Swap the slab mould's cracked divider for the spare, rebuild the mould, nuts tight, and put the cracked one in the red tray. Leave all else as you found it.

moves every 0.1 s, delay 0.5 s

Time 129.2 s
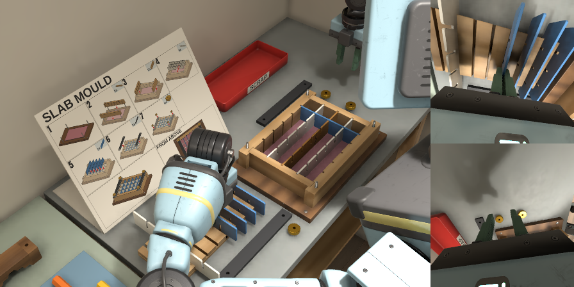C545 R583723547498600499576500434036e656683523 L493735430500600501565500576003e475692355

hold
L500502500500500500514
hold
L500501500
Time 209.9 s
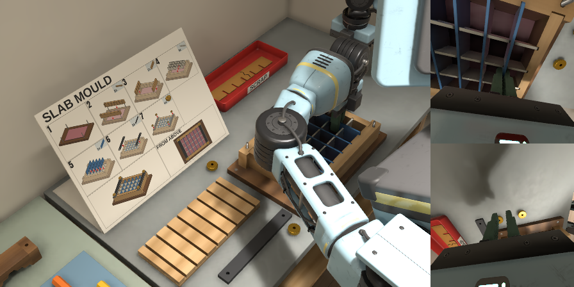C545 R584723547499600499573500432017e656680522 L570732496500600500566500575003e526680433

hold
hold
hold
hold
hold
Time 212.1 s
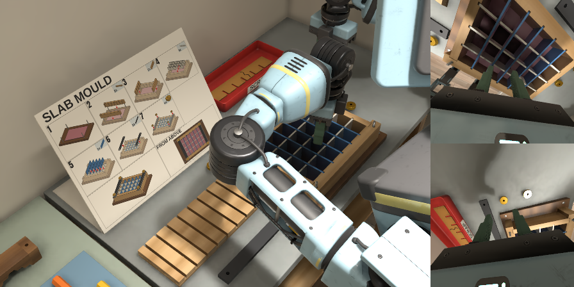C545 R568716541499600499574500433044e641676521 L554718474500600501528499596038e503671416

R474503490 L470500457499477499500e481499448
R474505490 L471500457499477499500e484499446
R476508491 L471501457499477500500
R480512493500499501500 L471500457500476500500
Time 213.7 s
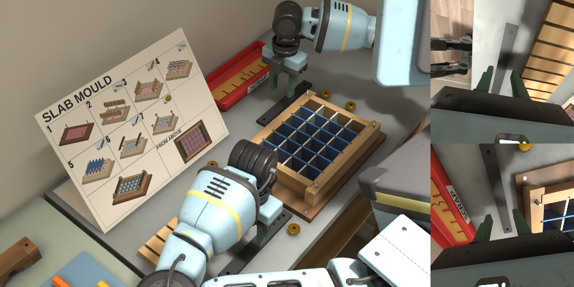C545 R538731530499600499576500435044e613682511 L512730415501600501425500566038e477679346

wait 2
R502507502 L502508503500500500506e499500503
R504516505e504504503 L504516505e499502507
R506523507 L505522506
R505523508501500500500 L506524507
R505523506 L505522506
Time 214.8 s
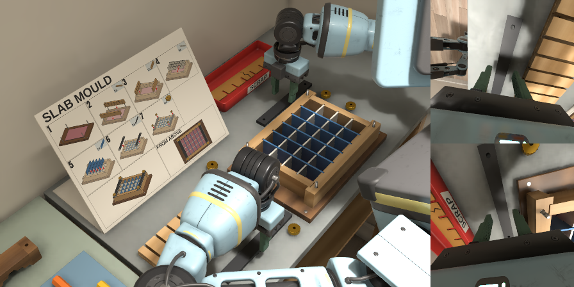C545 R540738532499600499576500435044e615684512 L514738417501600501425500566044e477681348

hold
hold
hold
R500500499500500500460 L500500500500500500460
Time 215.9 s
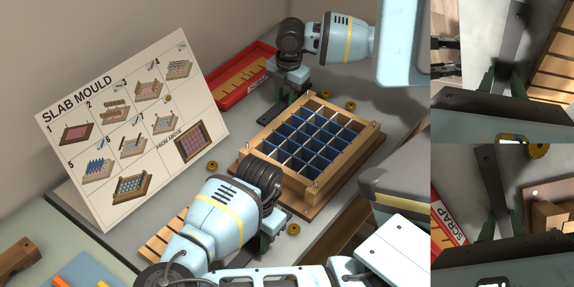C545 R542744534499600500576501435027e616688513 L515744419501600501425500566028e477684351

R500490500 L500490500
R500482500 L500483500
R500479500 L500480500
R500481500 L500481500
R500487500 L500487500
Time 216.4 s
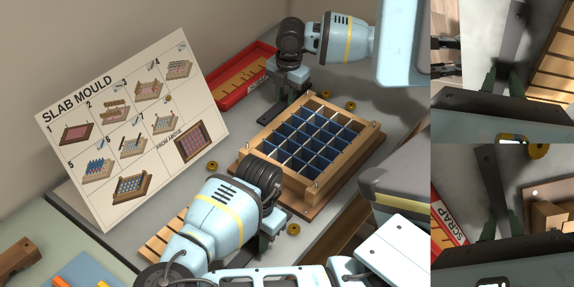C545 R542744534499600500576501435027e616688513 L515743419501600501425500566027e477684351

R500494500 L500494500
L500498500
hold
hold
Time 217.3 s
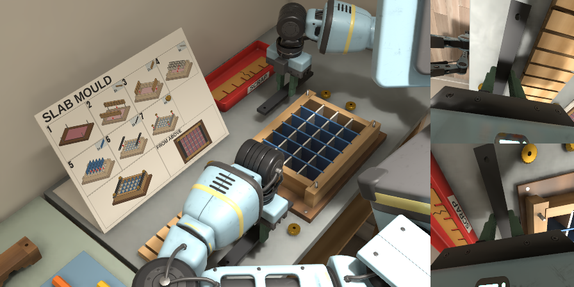C545 R542734534499600500576501435027e616684512 L515734419501600501425500566027e477680351

R523492482499532500500e528496512 L511493530500532500500
R525500479500536500500e529501512 L513500533500535500500
R524501478500536500500e527502510 L513500534500535500500
R524501479499536500500e524501508 L512500534501535500500
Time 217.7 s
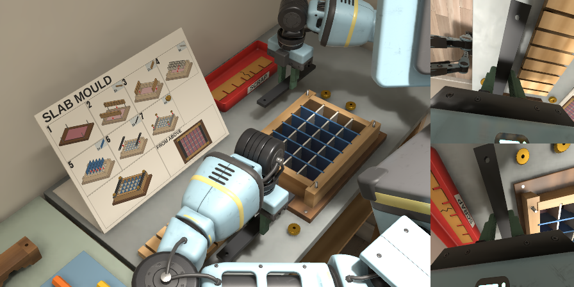C545 R542726533499600500572501431027e617680513 L516725420501600501428500569027e477676353

R525501479499536500500 L512500534501536500500
R524500479499535500500 L512500533501536500500
R524501479499535499500 L512500533500535500500
R524500480500535499500 L512499533500535501500
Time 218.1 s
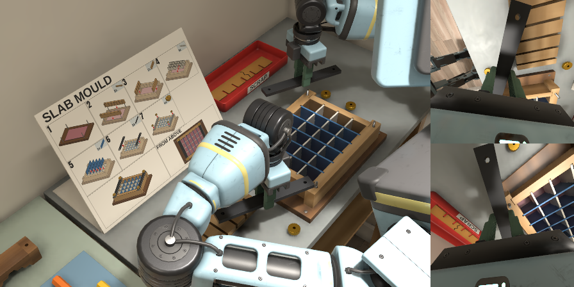C545 R552720526499600500535501406027e628677517 L521720432501600500465500594027e478673368

R523500481500533500500e520498503 L511500530501532501500e513499529
R517502485500526500500e516498502 L509502523501525500500e509499519
R511503490499517500500 L506503515500516500500
R505502495499508500500 L502502507500508500500
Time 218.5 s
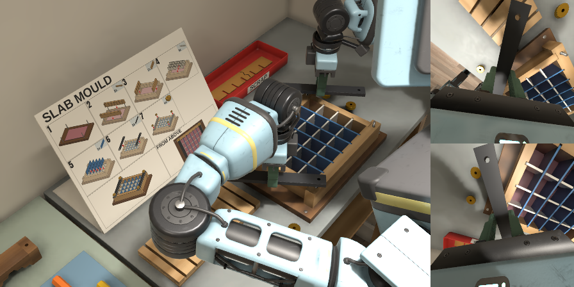C545 R561720518498600500490500401027e639678520 L526720445501600500511500599027e482674384

hold
R500500500
hold
L500500500
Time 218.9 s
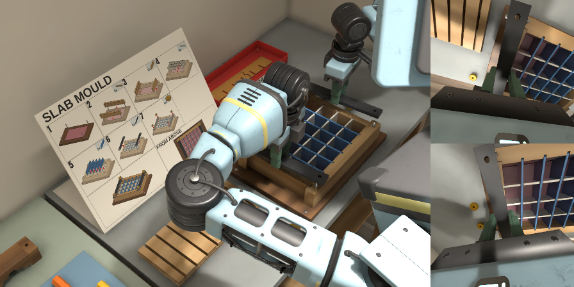C545 R572720509499600500440499420027e647678522 L531720459500600500560500580027e487674396

hold
hold
hold
R500501500 L501502500
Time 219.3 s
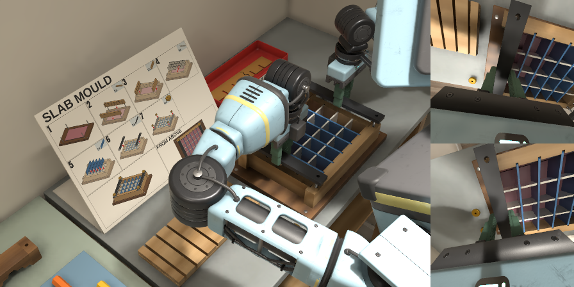C545 R573721507499600499435499424027e649678522 L532721461500600500566500575027e488674398

R500503500 L501503500
R500504500 L500504500
R500505500 L500505500
R500505500 L500505500
R500506500 L500505500
hold
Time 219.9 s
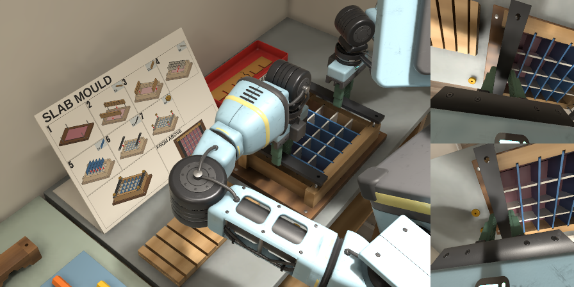C545 R573721507499600499435499424027e649678522 L532721461500600500565500576027e488675398

L500504500
hold
hold
L500501500
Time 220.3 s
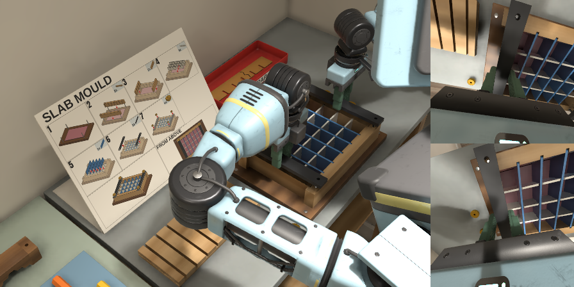C545 R573723507499600499435499424027e649679522 L532723461500600500565500576027e488676398

L500499500
L499499501
L499500501
L499501500
L500501499
hold
L501500499
hold
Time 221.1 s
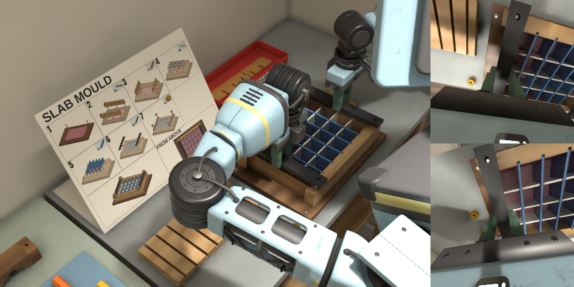C545 R573724507499600499435499424027e649680522 L532723461500600500565500576027e488676398

L502500500
hold
hold
L501501501
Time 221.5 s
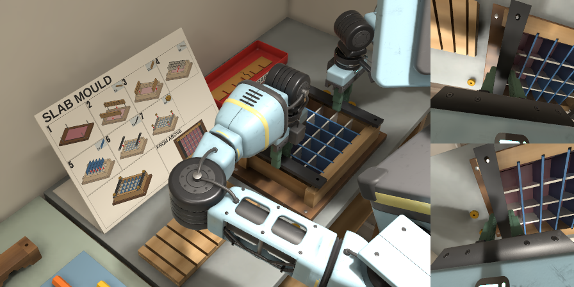C545 R573724507499600499435499424027e649680522 L532723461500600500565500576027e488676398

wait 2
L500500500
L500501500
L501501500
L501501500
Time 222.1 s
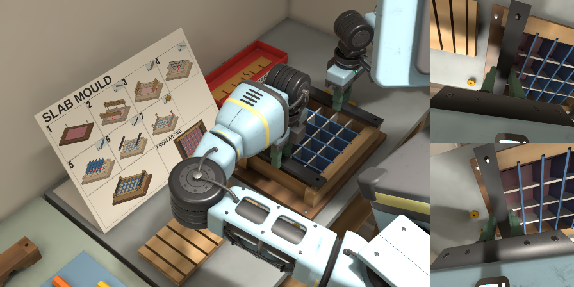C545 R573724507499600499435499424027e649680522 L532723462500600500566500575027e488676398

R501500500
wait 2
R500505500 L501505500
R500509500 L501509499
R500509500 L501509500
R501506500 L501507500
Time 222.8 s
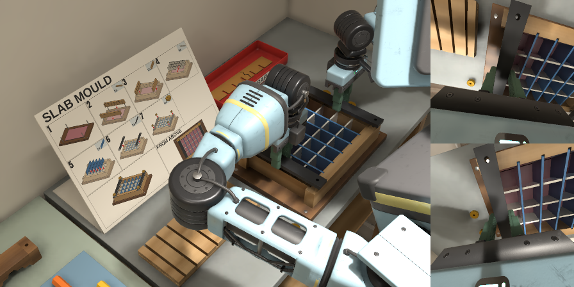C545 R573724507499600499435499424027e649680522 L532724462500600500566500575027e488676398

hold
hold
R500503500500500500515 L501502500500500500515
hold
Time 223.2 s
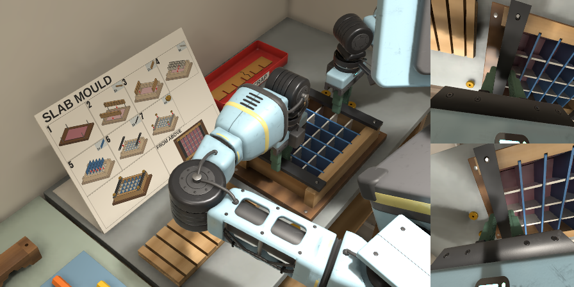C545 R573727507499600499435499424027e649681522 L532726461500600500566500575027e488677398

hold
hold
R500500500
R500498500 L500499500
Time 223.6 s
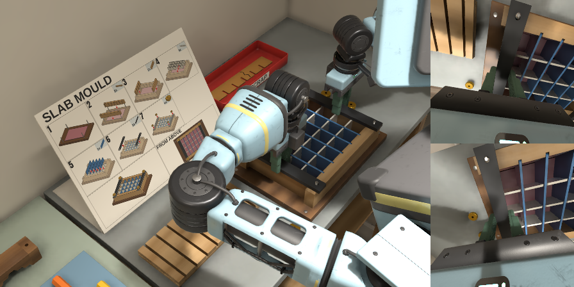C545 R573727507499600499435499424027e649681522 L532727462500600500566500575027e488678398

R500494500 L499495500
R500488500 L499488500
R500483500 L499483500500498500500
R500482502500498500500 L496482502500490500500
R500484505500494500500 L490483504500481500500
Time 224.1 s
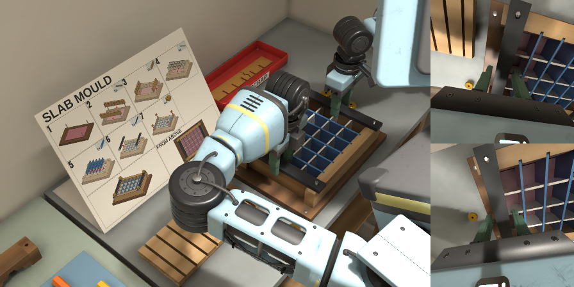C545 R573728507499600499435498424042e649682522 L532727461500600500566500575042e488678398

R500491510500489500500 L485490505500473500500
R499496515500484500500e501496500 L482497506500467500500e498495494
R499499517500482500500 L482500507500464500500e499496497
R498500517500481500500 L482500507500464500500e499496497
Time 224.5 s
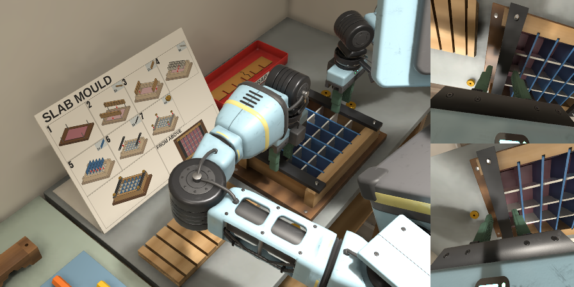C545 R573723507499600499435498424042e649680522 L532723461500600500565500576042e488676398

R499501517500481500500 L482501507500464500500
R499500517500481500500 L481500507500464500500
R499500517500481500500 L481500507500464500500
R499500517500481500500 L482500506500464500500
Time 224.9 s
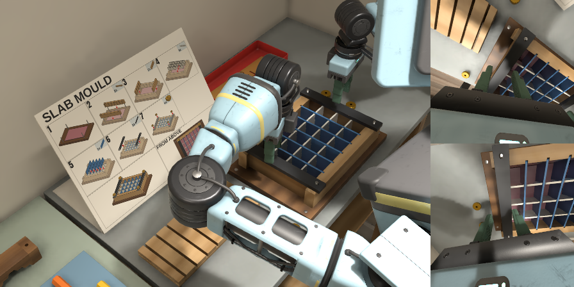C545 R573719511499600499447499415042e649678522 L526719463500600500532500595042e488673397

R499500517501482500500 L482500506500465500500
R498500517501481500500 L481500507500465501500
R498500517500481500500 L481500507500464501500
R499500518500481500500 L482500507500464500500
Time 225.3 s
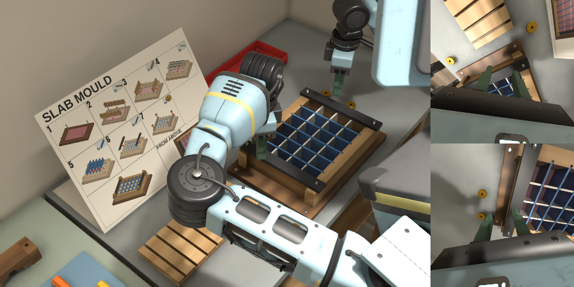C545 R572719519499600499473499404042e649678522 L518718467501600500478500598042e487672396

R499500518500481500500 L482500507500464500500e501496501
R499501517500481500500e497497499 L482500507500464500500
R499501516500481500500 L482500507500464500500
R498501516500481500500 L482500507500464500500
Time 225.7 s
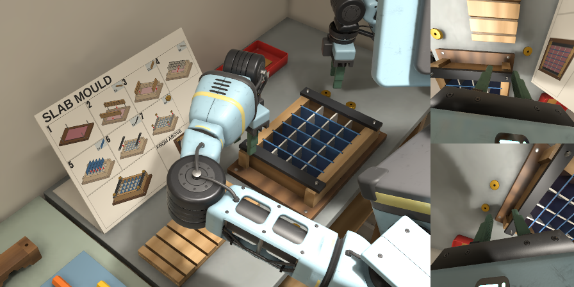C545 R572719526499600499502499400042e648679522 L510718470501600501431500573042e487672396

R499507513500481500500 L482503506500464500500
R499509511500481500500 L482501506500464500500
R500513506500483500500 L487506504500466500500
R500516502500485500500 L493513503500468500500
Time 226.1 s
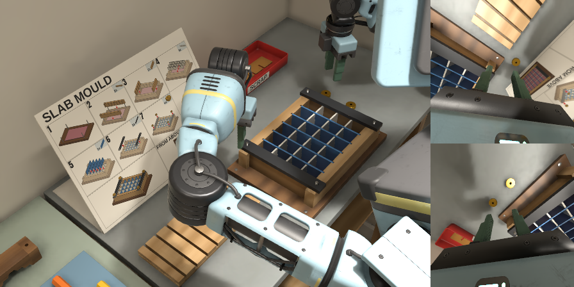C545 R571719534499600499530499405042e646679522 L502718473501600500404501527042e488671396

R500518501500486500500 L497517501500470500500
R499517501500487501500 L499518501500474500500
R500516500500487501500 L500518500500475500500
R500516499500487500500 L501519500500475500500
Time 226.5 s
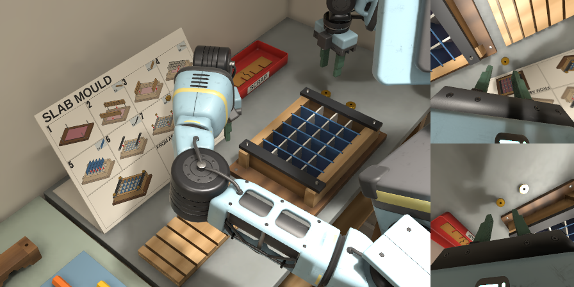C545 R571721540499600499556500417042e645679521 L494719476501600501404501473042e489670398

R500515500501488500500 L500519499499475500500
R500515500500489500500 L499518500499476500500
R500511500500491500500 L500515500500479500500
R500507500500494500500e500500501 L501511500500484500500
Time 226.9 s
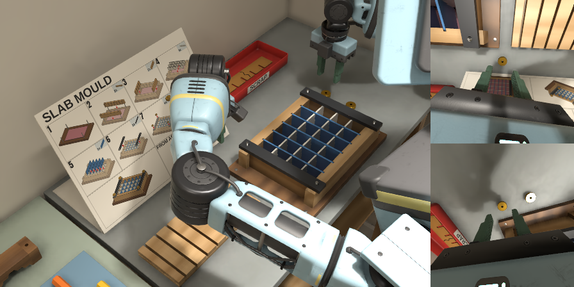C545 R570728541499600499572500431042e645683522 L492725476501600501425502434042e488673398

R500504500500497500500 L500506500500491500500e500501501
hold
hold
hold
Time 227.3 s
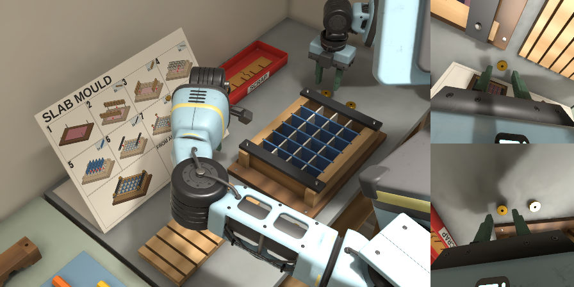C545 R570734541499600499583501444042e646686522 L492732476501600501450501413042e488677399

hold
hold
hold
R500506500 L500507500
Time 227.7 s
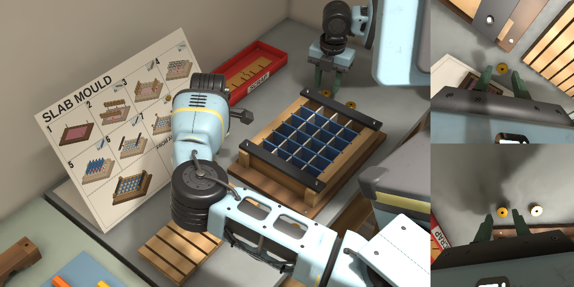C545 R570737541499600499587501450042e646686522 L492736477501600501468501405042e488678399

R499513500 L500513500
R499516500 L500516500
R499514500 L499514500
R500508499 L500509500
hold
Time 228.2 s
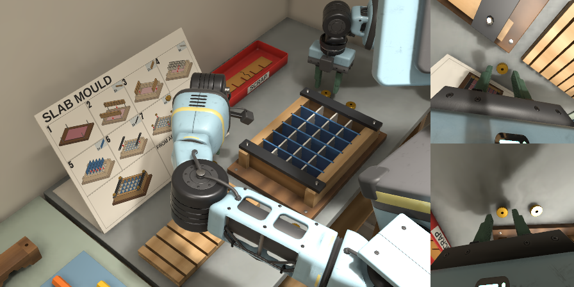C545 R570737541499600499587500450042e646686522 L492736476501600501468501405042e488678399

hold
R500500500
R500500500500499500460 L499500500500500500460
R500500500500499500460 L499500500500500500460
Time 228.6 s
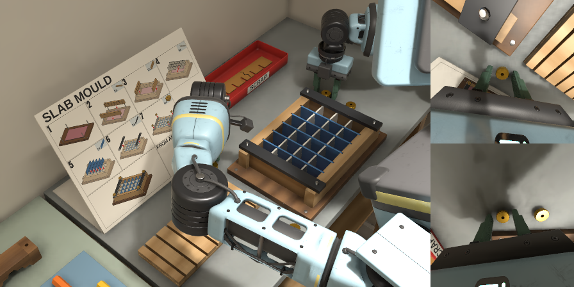C545 R570744540499600499587500450042e645689522 L492743476501600501468501405042e488681399

R500500500500500500461 L500500500500500500466
hold
hold
R500497500 L500497500
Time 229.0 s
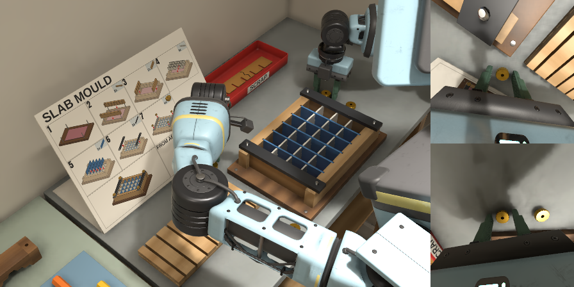C545 R570744540499600499587500450042e645689521 L492743476501600501468501405041e488681399

R500493500 L500493500
R500483500 L500487500
R501473500 L500482500
R500461500 L500473500
R500454499500497500500 L500466500
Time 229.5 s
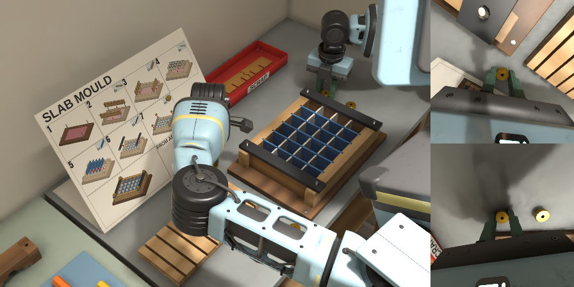C545 R570744540499600499587500450026e645689521 L492743476501600501468501405026e488681399

R497462495500486500500 L502462500500497500500
R494475492500475500500e493486499 L505464500500492500500
R492488490500468500500e493491499 L510475502500484500500e503484502
R492496489500466500500e493497499 L514488502499477500500
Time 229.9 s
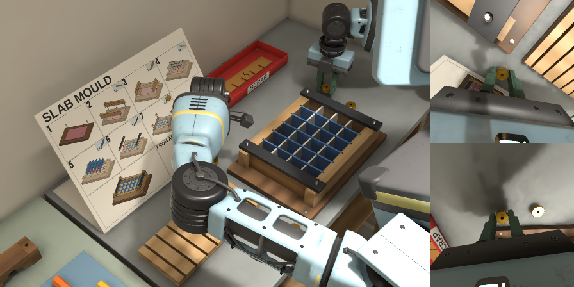C545 R570737540499600499587501451026e646686522 L492738477501600501468501405026e488679399

R491499489500465500500e493499499 L516495503499474500500
R491501489500465500500e492501499 L517500503500474500500
R491500488500465500500e493501499 L517501502500474500500
R492499488500465500500e494498498 L516499503500474500500
